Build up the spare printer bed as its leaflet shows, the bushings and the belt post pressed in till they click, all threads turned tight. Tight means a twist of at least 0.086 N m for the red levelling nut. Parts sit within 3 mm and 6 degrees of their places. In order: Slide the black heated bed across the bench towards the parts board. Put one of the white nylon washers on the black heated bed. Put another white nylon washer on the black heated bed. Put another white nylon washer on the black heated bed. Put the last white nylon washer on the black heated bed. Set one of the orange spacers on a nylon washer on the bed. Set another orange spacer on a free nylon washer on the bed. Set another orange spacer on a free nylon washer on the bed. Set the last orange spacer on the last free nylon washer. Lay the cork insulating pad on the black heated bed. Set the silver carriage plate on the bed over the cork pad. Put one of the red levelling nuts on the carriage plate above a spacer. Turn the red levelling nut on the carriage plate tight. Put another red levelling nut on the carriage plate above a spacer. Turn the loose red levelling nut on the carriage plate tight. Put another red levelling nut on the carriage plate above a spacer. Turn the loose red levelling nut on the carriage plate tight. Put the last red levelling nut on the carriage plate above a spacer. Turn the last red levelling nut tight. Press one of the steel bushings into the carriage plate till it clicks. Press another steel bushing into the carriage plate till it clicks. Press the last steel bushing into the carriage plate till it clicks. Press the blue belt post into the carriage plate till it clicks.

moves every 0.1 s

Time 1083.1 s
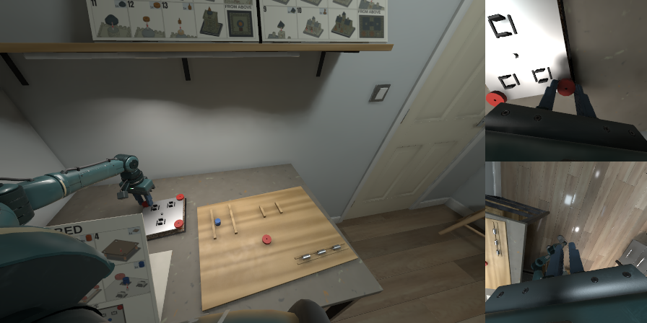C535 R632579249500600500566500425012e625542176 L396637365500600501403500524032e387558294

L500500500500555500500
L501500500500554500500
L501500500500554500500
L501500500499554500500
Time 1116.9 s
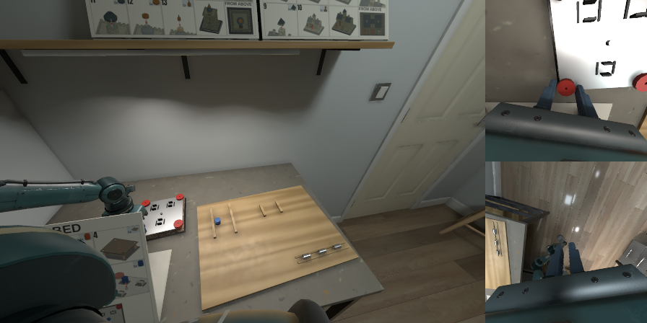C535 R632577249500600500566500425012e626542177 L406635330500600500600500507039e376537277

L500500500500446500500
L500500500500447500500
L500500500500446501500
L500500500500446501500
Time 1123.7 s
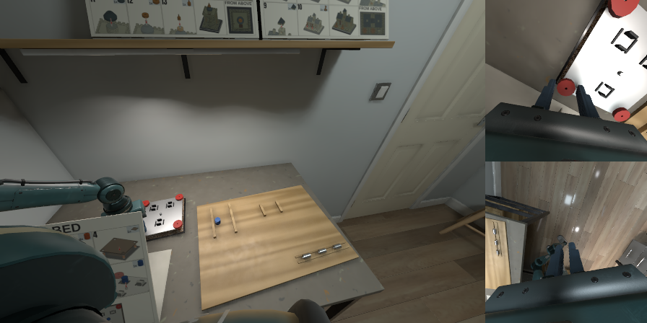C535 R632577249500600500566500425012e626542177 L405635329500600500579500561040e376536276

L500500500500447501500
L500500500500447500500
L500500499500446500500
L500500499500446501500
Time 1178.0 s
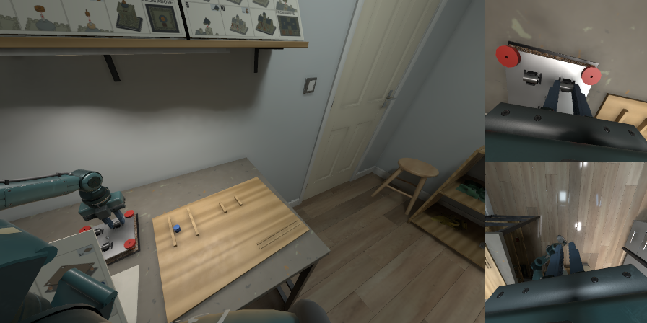C535 R632577249500600500566500425012e625541177 L383634339500600501585499552023e374543273

L498502499
hold
hold
hold
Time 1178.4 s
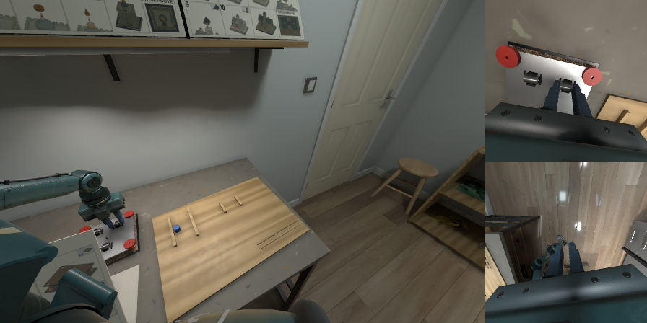C535 R632576249500600500566500425012e626541177 L382634338500600500586500552023e374543273

L500501499
L500502499
L500503500
L500502500
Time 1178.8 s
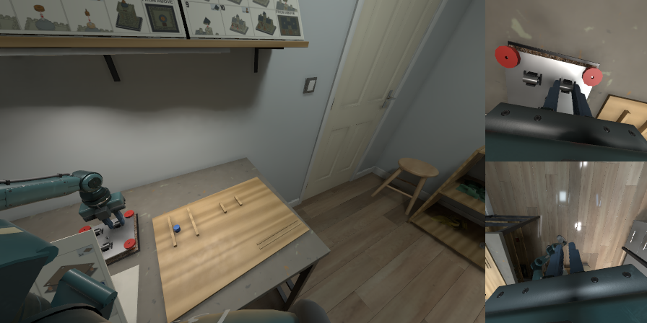C535 R632576249500600500566500425012e626541177 L382635338500600500585500552023e374543273

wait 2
L500505500
L500508500
L500511500
L500514500
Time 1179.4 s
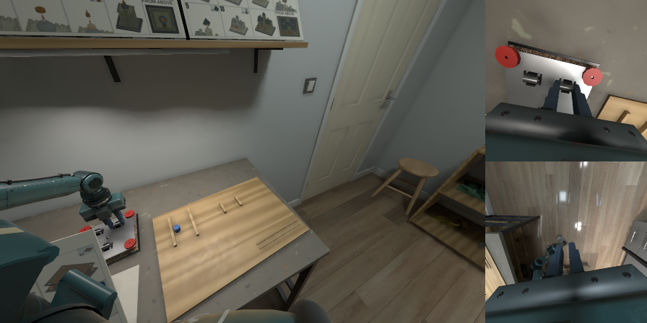C535 R632577249500600500566500425012e625542177 L382635339500600501585500552023e374543274

hold
hold
L500508499
L500504499
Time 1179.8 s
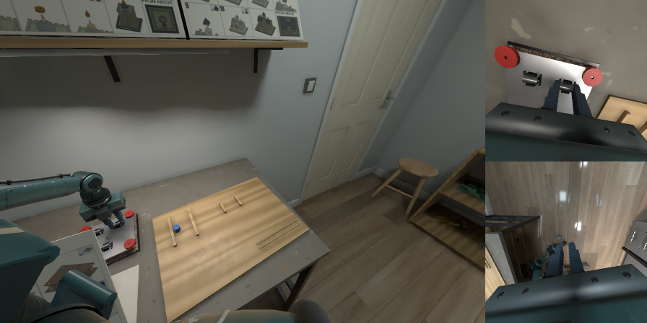C535 R632577249500600500566500425012e625541177 L382635339500600501585500552023e374543274

L500501500
L500498500
hold
hold
L500498500499500500500
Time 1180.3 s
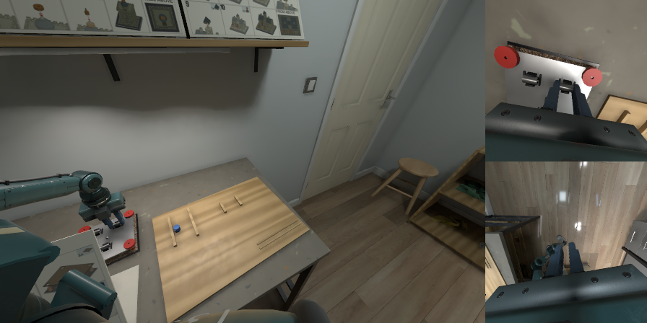C535 R632576249500600500566500425012e626541177 L383635338500600501585500552023e374543273

hold
hold
L501499500500500500510
L501499500500500500507
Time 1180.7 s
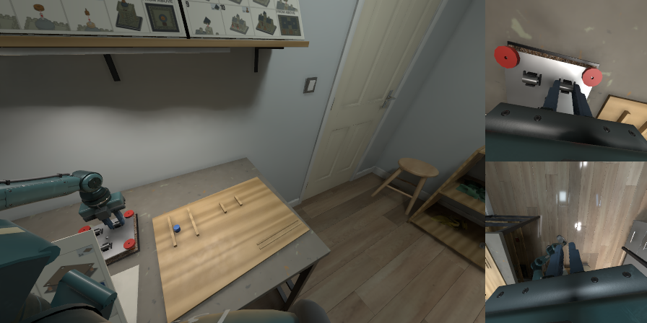C535 R632576249500600500566500425012e626541177 L383635338500600500585500552024e375543273

L500500499
hold
hold
hold
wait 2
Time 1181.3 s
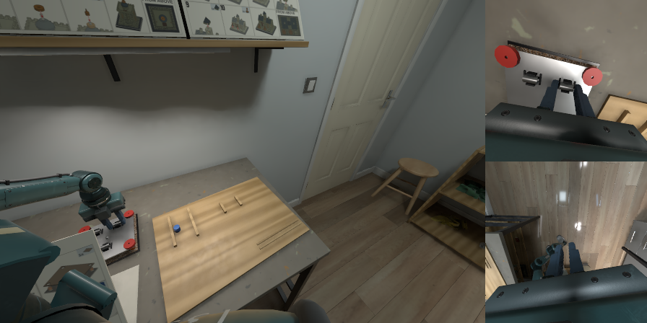C535 R632576249500600500566500425012e626541177 L382635338500600500585500552030e374543273

L503489500500499500503
L506479500500497500500
L512481500500491500500
L518490500500486500500
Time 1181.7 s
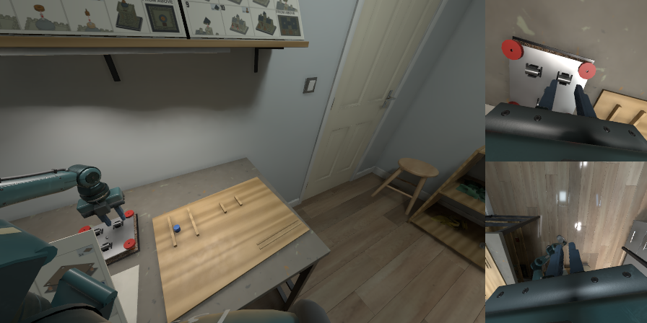C535 R632576249500600500566500425012e626541177 L385628338500600500582500557033e374542271

L521495500500483500500
L523497499499482500500
L524498499500482500500
L523498499500482500500
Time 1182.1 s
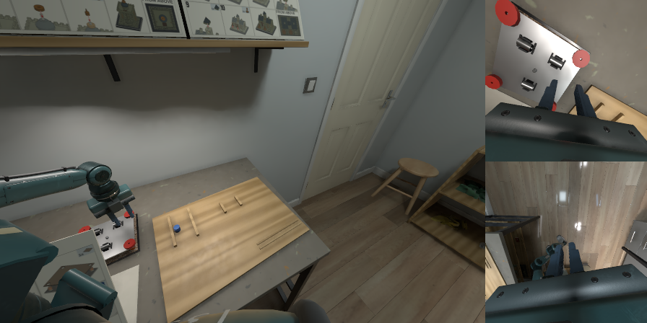C535 R632576249500600500566500425012e626541177 L395627338500600500565500576033e374542272

L523498499500481500500
L523499499500481500500
L523499499500482500500
L524499499500482500500
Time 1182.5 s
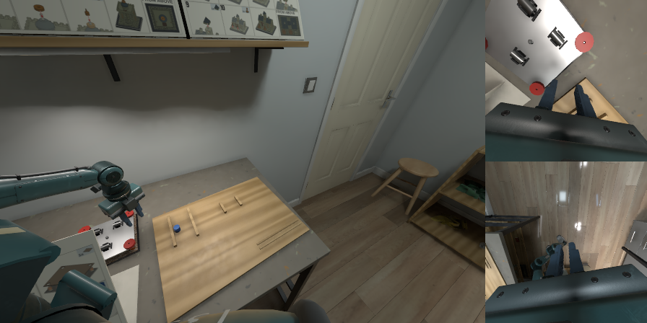C535 R632576249500600500566500425012e626541177 L404626337500600500542500591033e375542275

L524499500500482500500
L523500500500482500500
L523500499500482500500
L523500499500482500500
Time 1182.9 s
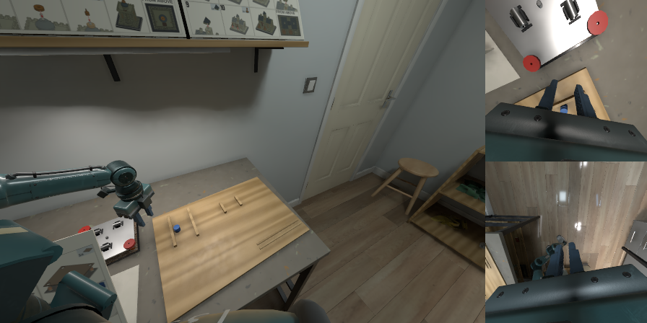C535 R632576249500600500566500425012e626541177 L414626337500600500516500599033e377542279

L524501499500482500500
L523502499500482500500
L523502499500482500500
Re501500500 L523502500500482500500e508497516
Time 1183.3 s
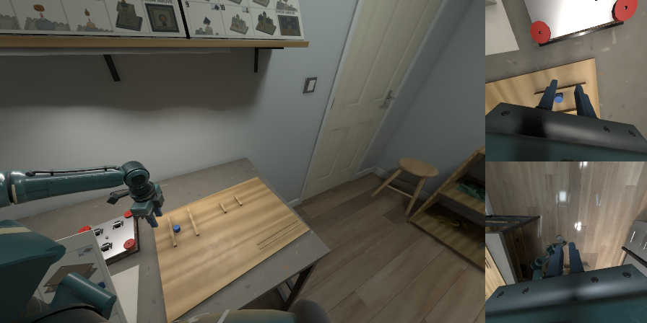C535 R632576249500600500566500425012e626541177 L424626337499600500490500599033e379543284

L524503500500482500500
L523504500500482500500
L521507498500483500500
L519506499500485500500
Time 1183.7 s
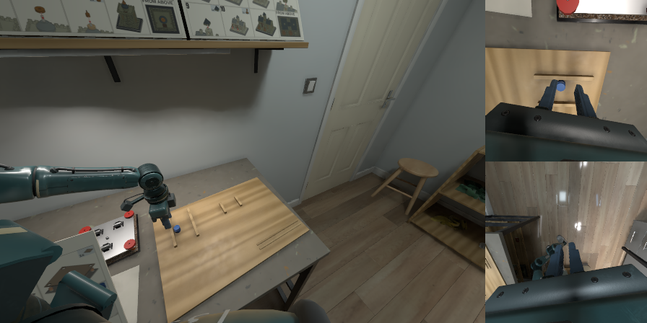C535 R632577249500600500566500425012e626542177 L434629337499600500464500593033e383543292

L515505499500488500500
L510503500500492499500
hold
L501501500500499500500
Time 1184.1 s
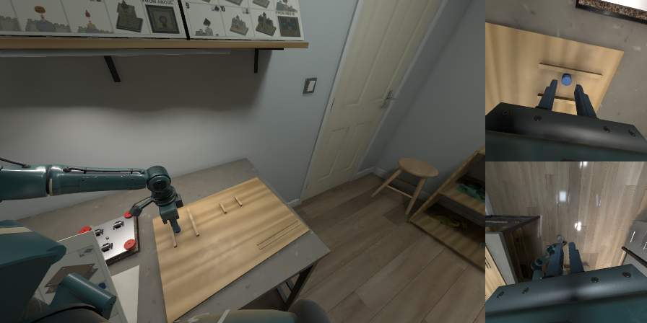C535 R632577249500600500566500425012e626542177 L439631337500600500453500588033e385543295

hold
L500500500
hold
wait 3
L499510500
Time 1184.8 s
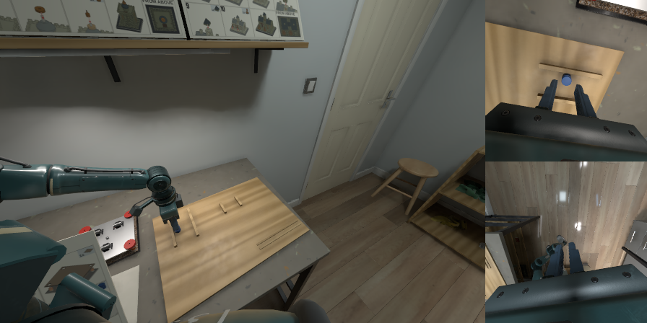C535 R632577249500600500566500425012e626542177 L439631337500600500453500588033e385543295

L499520501e505500508
L500522501
L500516501
L500509499
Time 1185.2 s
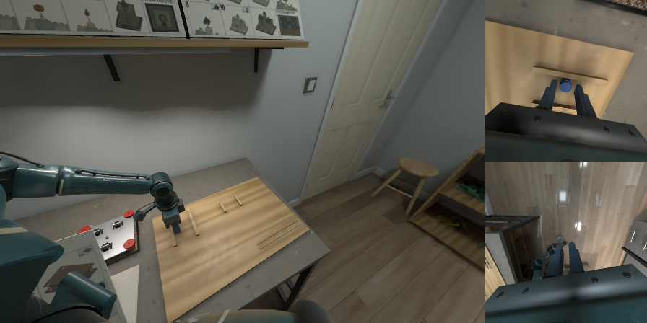C535 R632576249500600500566500425012e626542177 L438638337500600500453500588033e388544298

hold
L500500500
hold
L500500500500500500479
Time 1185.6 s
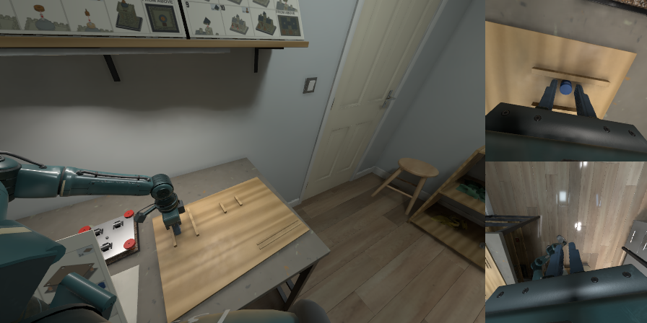C535 R632576249500600500566500425012e626542177 L438639337500600500453500588032e388544298

L500500500
hold
hold
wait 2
L499485500
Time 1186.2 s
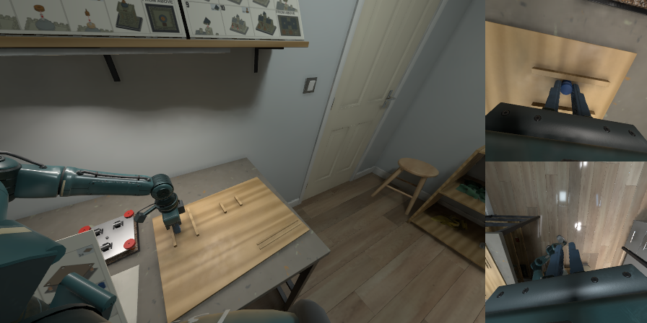C535 R632576249500600500566500425012e626542177 L439639337500600500453500588020e388544298

L495472499
L479472496
L462480493500501500500
L452488490
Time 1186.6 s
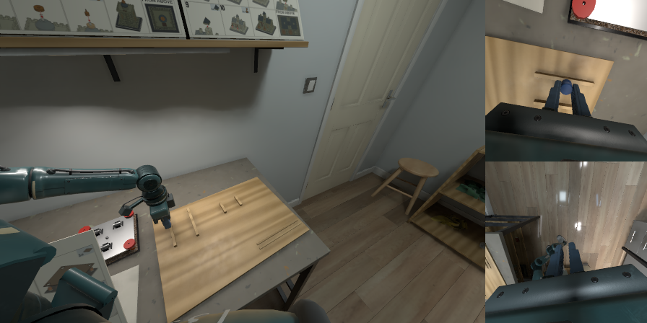C535 R632577249500600500566500425012e626542177 L430628335500600500453500588020e381542288

L449493490
L447496490
L446497490
L446498490500501500500e491505463
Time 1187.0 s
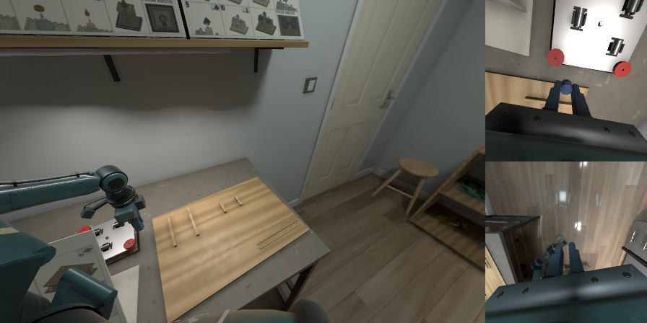C535 R632576249500600500566500425012e626542177 L407626331500600500454500589020e373542270

L448500491
L451503491
L455506491
L467508494
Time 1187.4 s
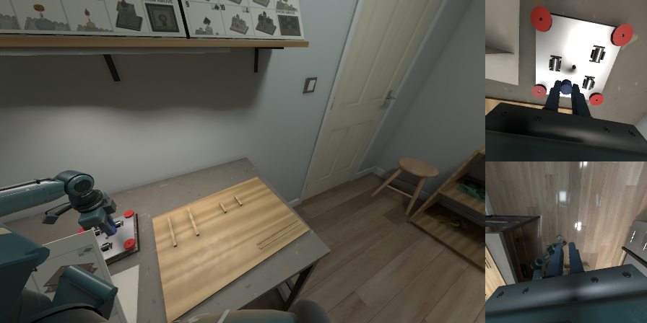C535 R632576249500600500566500425012e626542177 L387627327500600500454500589020e371543259

L479507497
L490504499
hold
hold
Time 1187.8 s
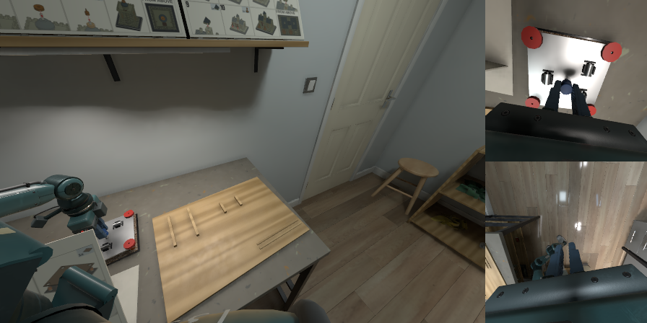C535 R632576249500600500566500425012e626542177 L381629326500600500454500589020e371543258

hold
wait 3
L500505500
L500510500
L500511500
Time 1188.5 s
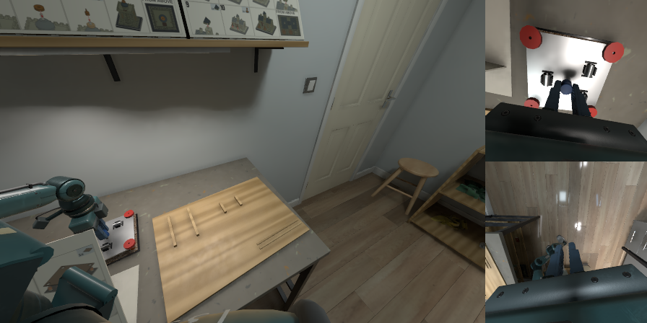C535 R632576249500600500566500425012e626542177 L381631326500600500454500589020e371543259

L500508500
L500507500
L500509500
hold
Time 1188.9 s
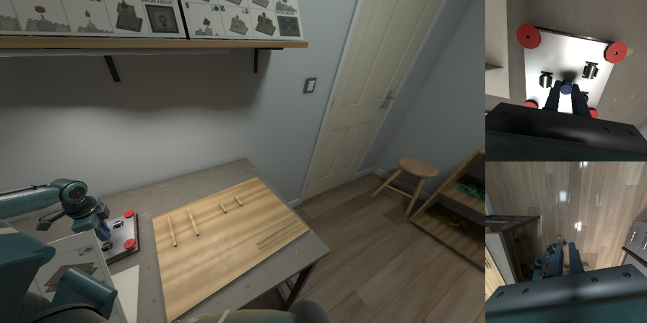C535 R632577249500600500566500425012e625542177 L381632327499600500454499589020e371543261

hold
L500504500
hold
L500503500
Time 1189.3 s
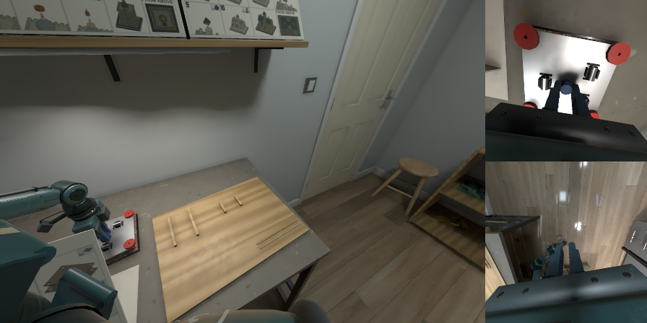C535 R632576249500600500566500425012e626542177 L381634326500600500454500589020e371543261

L500505500
L500509500
L500512500
L500514500
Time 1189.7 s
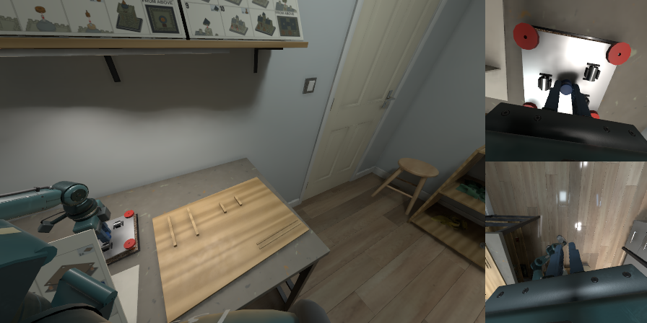C535 R632577249500600500566500425012e625542177 L380635327500600501454499589021e371543262

hold
hold
hold
hold
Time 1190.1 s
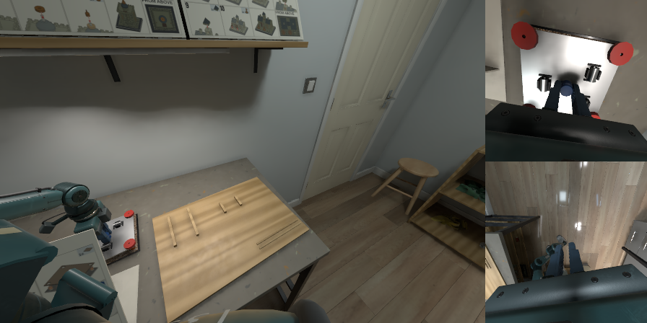C535 R632577249500600500566500425012e625542177 L381636326500600500454500589021e371543262

L500503500
L499498500
L499497500
L500497500
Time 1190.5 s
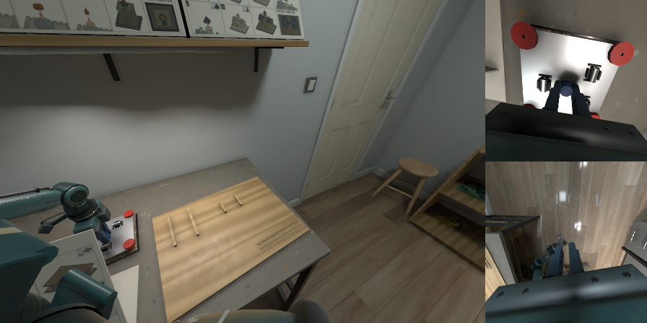C535 R632576249500600500566500425012e626542177 L381635326500600500455500589020e372543261

hold
hold
hold
L500498500500500500510
L500499500500500500508
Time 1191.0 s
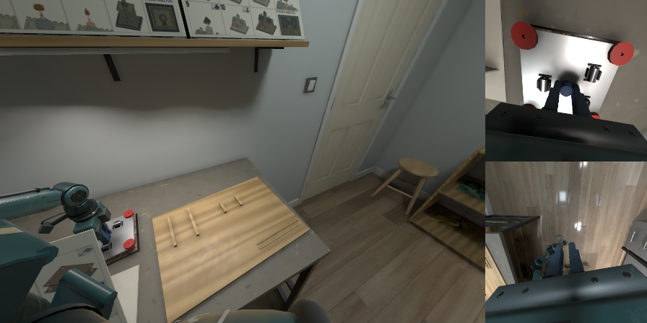C535 R632576249500600500566500425012e626542177 L381635326500600500454500589026e372543261

hold
hold
hold
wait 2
L501486500500500500540e499504491
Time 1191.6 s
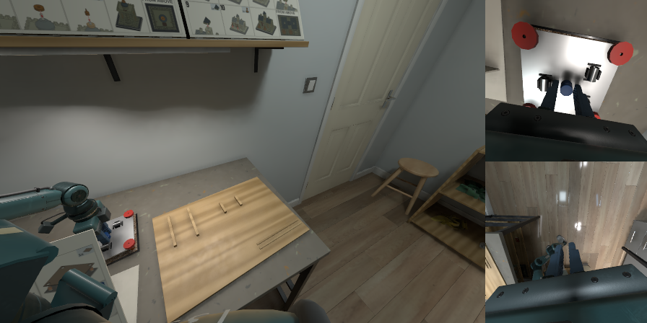C535 R632576249500600500566500425012e626542177 L381635326500600500454500589028e372543261

L501471500500500500540
L500459501500500500538
L500458500
L500466500
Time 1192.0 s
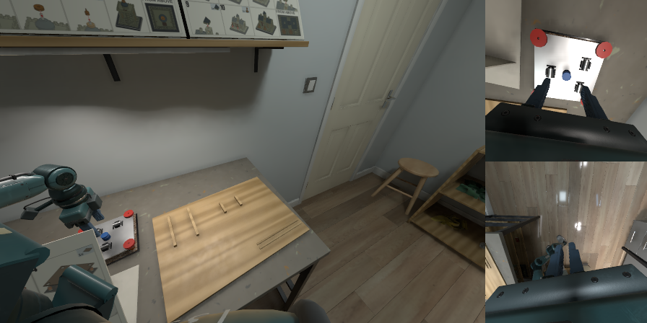C535 R632576249500600500566500425012e626542177 L381618326500600500454500589063e371543254

L500478500
L500489501
hold
hold
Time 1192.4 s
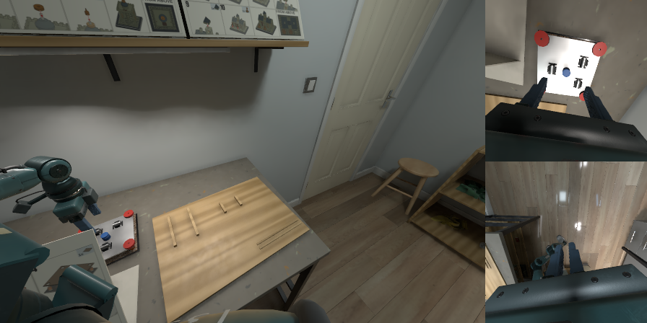C535 R632576249500600500566500425012e626542177 L381614326500600500454500589070e371543253

hold
hold
hold
hold
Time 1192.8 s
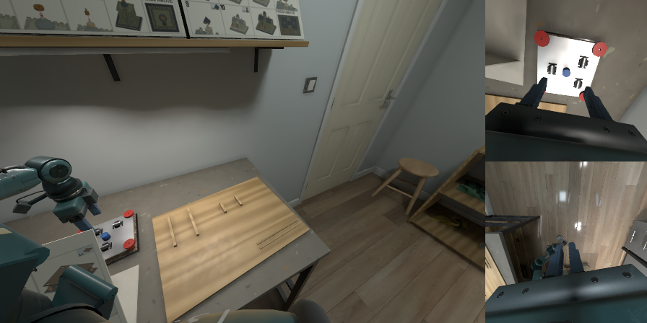C535 R632576249500600500566500425012e626542177 L381614326500600500454500589070e371543253

hold
hold
hold
hold
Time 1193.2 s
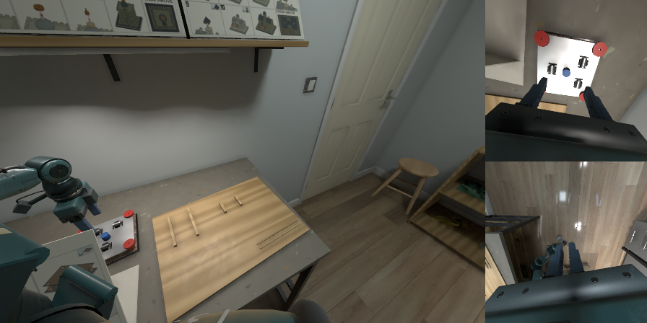C535 R632576249500600500566500425012e626542177 L381614326500600500454500589070e371543253

done
